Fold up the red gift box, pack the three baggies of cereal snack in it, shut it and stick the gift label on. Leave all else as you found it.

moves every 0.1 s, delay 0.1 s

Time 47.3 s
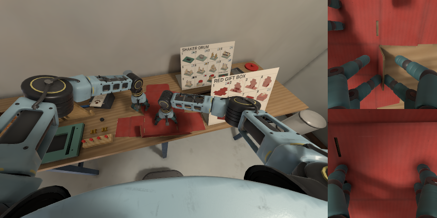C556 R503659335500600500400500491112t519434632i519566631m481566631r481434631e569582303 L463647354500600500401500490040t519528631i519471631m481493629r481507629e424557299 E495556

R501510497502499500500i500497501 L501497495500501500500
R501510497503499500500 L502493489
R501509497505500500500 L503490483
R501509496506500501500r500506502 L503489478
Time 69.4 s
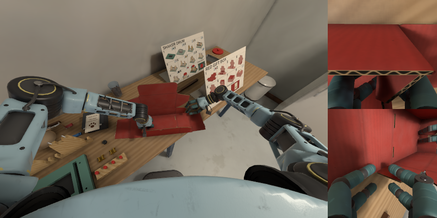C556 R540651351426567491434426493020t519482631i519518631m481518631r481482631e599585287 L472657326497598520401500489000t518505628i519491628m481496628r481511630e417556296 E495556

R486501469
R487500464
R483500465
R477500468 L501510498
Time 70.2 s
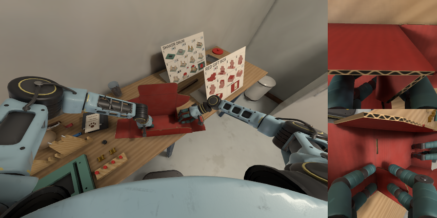C556 R526652334426567494433426494020t519482631i519518631m481516630r481482631e606584280 L472658326497598520401500489000t518505628i519491628m481496628r481510630e417556297 E495556

R464499508500509501500m500504502e488504511
R469500513500509501500
R478500513500507500500m500504501
Rm500504501
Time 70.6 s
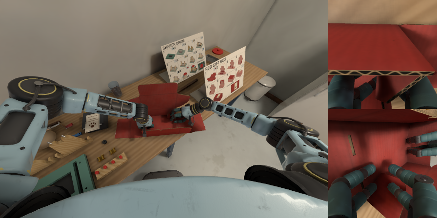C556 R515652337426567501433426501020t519482631i519518631m481517631r481482631e602586282 L472657326497598520401500489000t518505628i519491628m481496628r481510630e417556297 E495556

hold
hold
Rm500502500
hold
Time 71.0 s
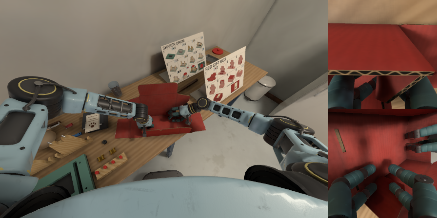C556 R513652338426567503433426503020t519482631i519518631m481519632r481482631e601586284 L472657326497598520401500489000t518505628i519491628m481496628r481510630e417556297 E495556

Rm500501500
Rm500501500
hold
R500501501
Rm500500499
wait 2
R508500495500497500500m500499500
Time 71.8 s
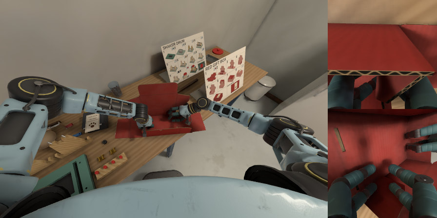C556 R513652339426567503433426503020t519482631i519518631m481519631r481482631e601586284 L472657326497598520401500489000t518505628i519491628m481496628r481510630e417556297 E495556

R517500489500494500500
R534500484500490500500
R550500482500488500500
R562500484500489500500
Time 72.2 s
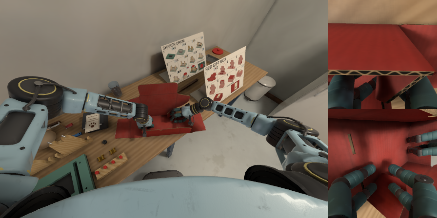C556 R517652336426567499433426499020t519482631i519518631m481518631r481482631e603586282 L473657326498598520401500489000t518505628i519491628m481496628r481510630e417556297 E495556

R568500485
R566500483
R559500478499498500500
R540500468
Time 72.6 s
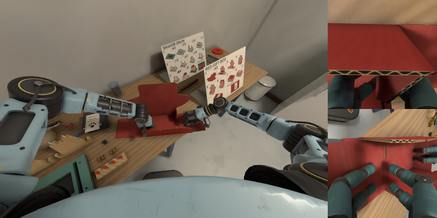C556 R537652331426567493433426493020t519482631i519518631m481518631r481482631e611581275 L472657326497598520401500489000t518505628i519491628m481496628r481510630e417556297 E495556

R520500462e520479478
R496500466
R480500479
R474500499
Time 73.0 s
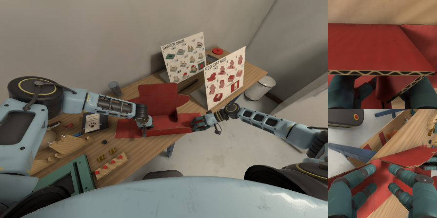C556 R546652321426567492433426493020t519482631i519518631m481518631r481482631e618575267 L472658326497598520401500489000t518505628i519491628m481496628r481510630e417557297 E495556

R475500517
R478500528
R479500533
R475500531
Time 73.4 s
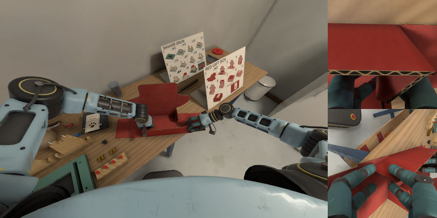C556 R539652323426567491433426493019t519482631i519517631m481518631r481482631e615579271 L472658327497598520401500489000t518505628i519491628m481496628r481510630e417557297 E495556

R470499526501500500500i500502500
R464499517501498500500
R461500508500495500500
R459500499500493500500i500506502e479509519
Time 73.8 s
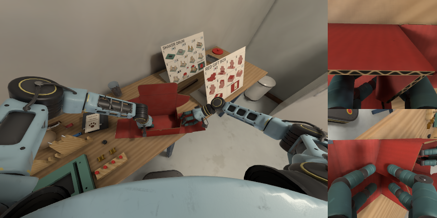C556 R530652331426567491434426492016t519482631i519514629m481518631r481482631e608584277 L472658326497598520401500489000t518505628i519491628m481496628r481510630e417557297 E495556

R459501491500491500500i500509503e482507516
R463501483500490500500i500515506
R468502479500491500500i500519507
R481500483i500514504
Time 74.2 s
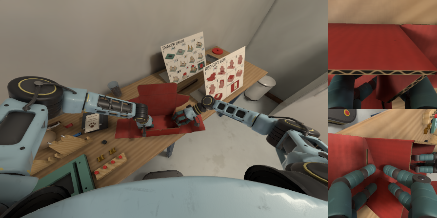C556 R518652329427567484435425486015t519482631i519513629m481518631r481482631e602586282 L472657326497598519401499489000t518505628i519491628m481496628r481510630e417556297 E495556

Ri500510502
R497500495500499500500i500506501
Ri500502501
Ri500500501
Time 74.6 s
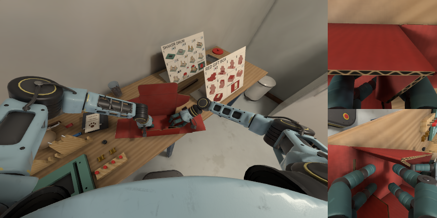C556 R514652325428567480436425483027t519482631i519525633m481518631r481482631e601587283 L472657326497598520401500489000t518505628i519491628m481496628r481510630e417556297 E495556

Ri500498500
R502500500i500497499
R511500501500504500500i500495499
R524500502500508500500i500495498
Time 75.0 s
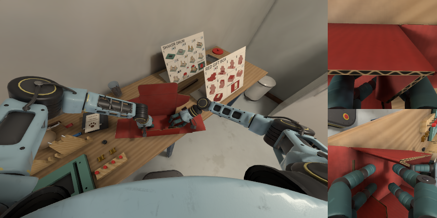C556 R514652325428567480436425483026t519482631i519524633m481518631r481482631e601587283 L473657326497598520401500489000t518505628i519490628m481496628r481510630e417556297 E495556

R542500504500511500500i500495499
R556500506500511501500i500496499
R566501513500509504500
R569502518499506507500
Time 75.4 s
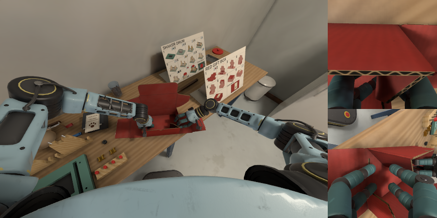C556 R525651326426566488434425489021t519482631i519519631m481518631r481482631e608584278 L473657326497598520401500489000t518505628i519490628m481496628r481510630e417556297 E495556

R570499523499503511500i500500499e505497494
R568493524498501514500i500501500e498501502
R563479521499501515500i500501500e500497504
R555467515499500515500
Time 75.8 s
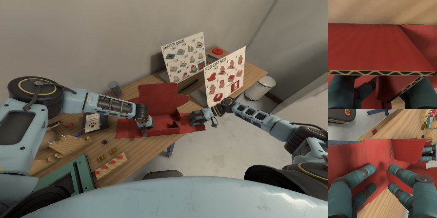C556 R547651333420559490442419494020t519482631i519518631m481518631r481482631e611583274 L472658326497598520401500489000t518505628i519491628m481496628r481510630e417557297 E495556

R543464510499500513500
R532469506499500510500
R520479503
hold
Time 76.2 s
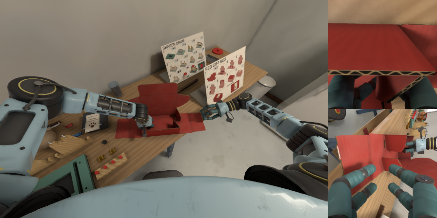C556 R562641337412546490454411495020t519482631i519518631m481518631r481482631e612581275 L472657326497598520401500489000t518505628i519491628m481496628r481510630e417556297 E495556

hold
hold
hold
hold
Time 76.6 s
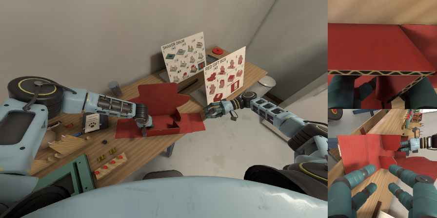C556 R564638337411544490456410495020t519482631i519518631m481518631r481482631e612580274 L472657326497598520401500489000t518505628i519491628m481496628r481510630e417556297 E495556

hold
hold
R498500500
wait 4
Rt500493502i500507502m500507502r500493502
Rt500478504i500522504m500522504r500478504
Rt500465502i500533502m500538502r500466502
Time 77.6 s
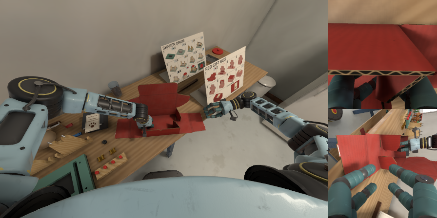C556 R564638337411544490456410495023t519480631i519519631m481519631r481481631e612580275 L472657326497598520401500489000t518505628i519491628m481496628r481510630e417556297 E495556

Rt500464498i500540498m500539498r500460498
Ri500530496m500529496
Rt500486497r500483497
hold
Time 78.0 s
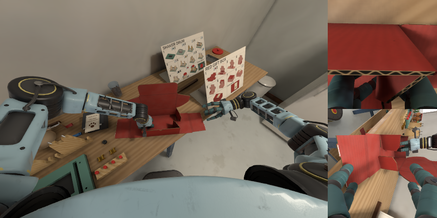C556 R564638337411544490456410495102t519440632i519559633m481559633r481441633e612580275 L472657326497598520401500489000t518505628i519491628m481496628r481510630e417556297 E495556

Rr500497499
Ri500501500 L500510498
L500505498502500500500e497507498
L499499497503500500500e493510496
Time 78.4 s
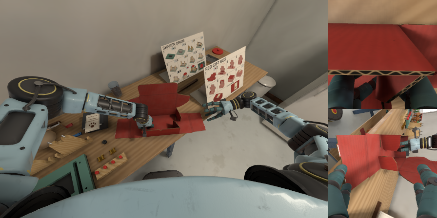C556 R564638337411544490456410495112t519434631i519566631m481566631r481434631e612580274 L472657326497598520401500489000t518505628i519490628m481496628r481510630e417556297 E495556

L499497497504500500500e490508495
L499497497505500500500e494504497
L500497497505500500500e496502498
L500498498504499500500e498501499
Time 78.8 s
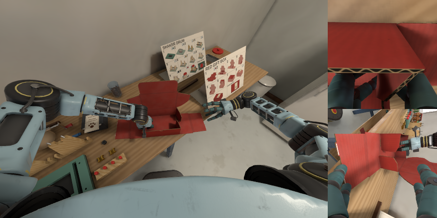C556 R564638337411544490456410495112t519434631i519566631m481566631r481434631e612580273 L472656325497597523401500489000t518505629i519490629m481495628r481510630e414558295 E495556

L500499499503500500500e501502500
Lr500486494
hold
hold
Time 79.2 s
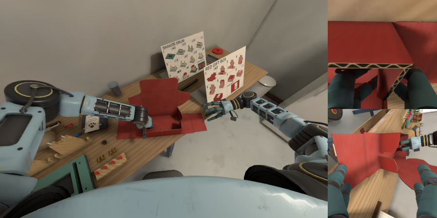C556 R564638337411544490456410495112t519434631i519566631m481566631r481434631e612580274 L472656325497597525401500489000t519505629i519490629m481495628r481510630e414558295 E495556

hold
L499502499
L499505499
L499509499
L499511499
L499512500
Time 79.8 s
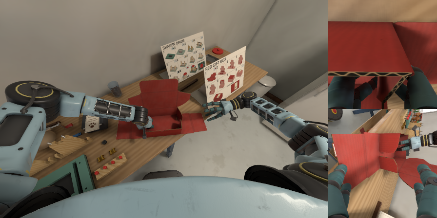C556 R564638337411544490456410495112t519434631i519566631m481566631r481434631e612580274 L472657325497597526401500489000t518505629i519490629m481495628r481509630e414559295 E495556

R499500500
hold
hold
hold
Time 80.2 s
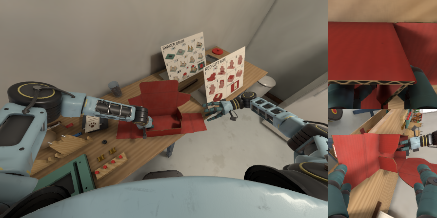C556 R564638338411544490456410495112t519434631i519566631m481566631r481434631e611580275 L472657326497597526401500489000t518504629i519490629m481495628r481509630e414559296 E495556

hold
R503504499t499505500i500495500m500495500r500505500
R506509497
R509514496500501500500t500504500i500495500m500495500
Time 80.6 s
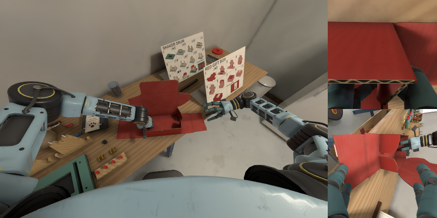C556 R565639337411544490456410495110t519437631i519563631m481563631r481437631e611580275 L472657326497597525401500489000t518505629i519490629m481495628r481509630e414559296 E495556

R509518496t500505501i500493502m500492502r500507502
R506519496t500501500i500499500m500499500r500501500
R502517498
R498512499
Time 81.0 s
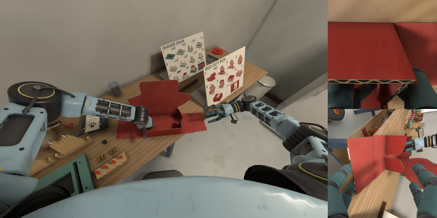C556 R567644336410544491457410495101t518441631i519559632m481558632r481441632e610582275 L472657326497597525401500489000t518505629i519490629m481495628r481509630e414559296 E495556

R496506500
R492503500
R489500500
R483500499
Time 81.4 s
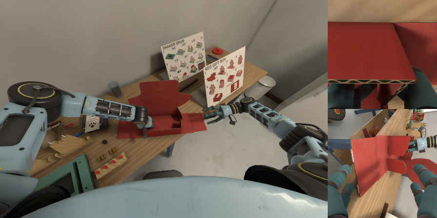C556 R566647336411544491456410496104t518440631i519560631m481560631r481439631e609584276 L472657326497597525401500489000t518505629i519490629m481495628r481509630e414559296 E495556

R478500499
R480500500r500504501
R485500501r500507502
Rr500511504 L499512500
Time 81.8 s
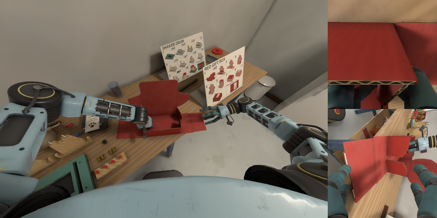C556 R562646335412546491454411497104t518440631i519560631m481560631r481432628e609583275 L472657327497597526401499489000t518505629i519491629m481495628r481509630e414560296 E495556

Rr500513505
Rr500515505
Rr500517505
Rr500519506
Rr500520506
R491500503r500522506
R489499503t501501500r500523506
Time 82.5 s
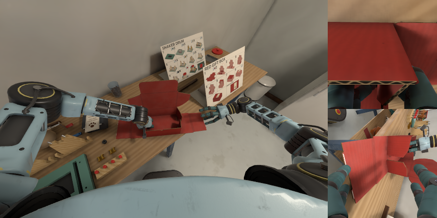C556 R562647335412547492453412497104t518440631i519560631m481560631r481433628e610583274 L472657327497597526401499489000t518505629i519491629m481495628r481509630e413560296 E495556

R487498504r500524506
R487495504r500526507
R487493504502498504500r500527507
R487490504502498503500t500501501r500530507
R487487504503498502500r500532507
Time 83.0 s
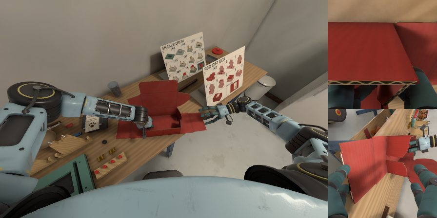C556 R561646335412547491453412498105t519439630i519560631m481560631r481431628e610582274 L471657327496597526401499489000t518505629i519491628m481495628r481509630e413560296 E495556

R487484504503498502500r500534507
R486482504504498501500t500505502r500536506
R487484502503498498500t500510503r500502500e506490500
R487484501502499496500t499513504r500484497
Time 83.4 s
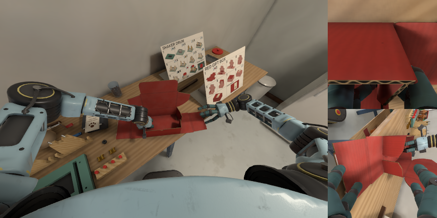C556 R559642335413549491451413497112t519432628i519560631m481560631r481459635e612580273 L472657326497597525401500489000t518505629i519491628m481494628r481509630e413559296 E495556

R485485500501500495500t499515505r500480497
R483486500501500494500t499515504r500487497
R481487499501500493500t499516504r500493498
R479488499501500492500t499516504
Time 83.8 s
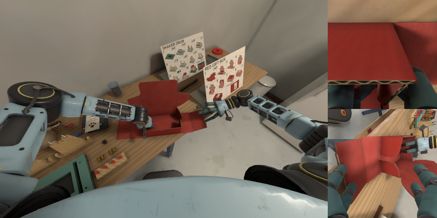C556 R557637335418556491444417495109t519435630i519560631m481560631r481443632e615575272 L472657326497597525401499489000t518505629i519491628m481494628r481509630e413560296 E495556

R477489499502500492500
R476490499502500492500t499514504
R474491499502500492500t498513503
R474492499502500492500
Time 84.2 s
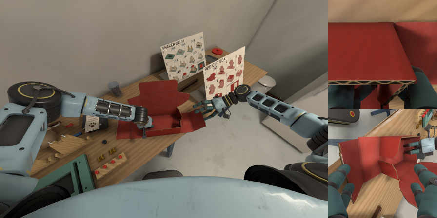C556 R552633335425566492434425494104t519440631i519560631m481560631r481440631e616572272 L472657326497597525401499489000t518505629i519491628m481494628r481509630e414560296 E495556

R479496499502500495500
hold
R491501501501501501500t498503501
Rt498499500
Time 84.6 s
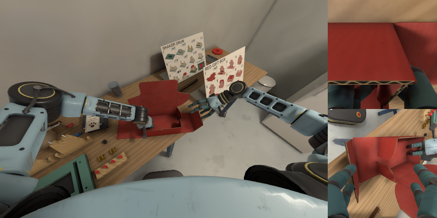C556 R547631334432573492427432493094t519449633i519560631m481560631r481440631e617570273 L472657327497597526401500489000t518505629i519491628m481494628r481509630e414560296 E495556

Rt498496500
R496503502t498494499
Rt500493499
Rt501494498
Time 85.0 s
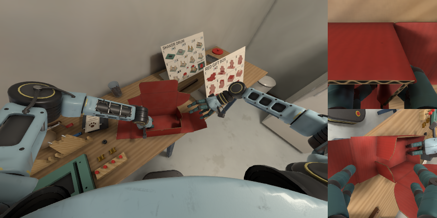C556 R546631334431572493428431493097t517446633i519560631m481560631r481440631e617571273 L472657326497597525401500489000t518505629i519491628m481494628r481509630e414559296 E495556

R504500501500499501500 L498511499
R511502503499499503500t501498499
R523503505499499506500
R535505507499498509500
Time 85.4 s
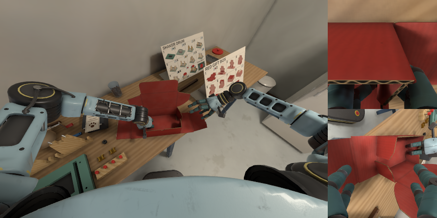C556 R548631335430571493429430493103t518441631i519560631m481560631r481440631e617571273 L472657326497597525401500489000t518505629i519491628m481494628r481509630e414559296 E495556

R541511508499498513500
R539520507498499517500
R534528506498499519500
R529532505498500520500
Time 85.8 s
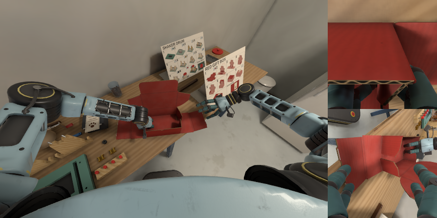C556 R559634337422562490439421493103t518440631i519560631m481560631r481440631e616574272 L472657326497597525401500489000t518505629i519491628m481494628r481509630e414559296 E495556

R521532503498500517500
R511529501
R502521500
R497513499e493505506
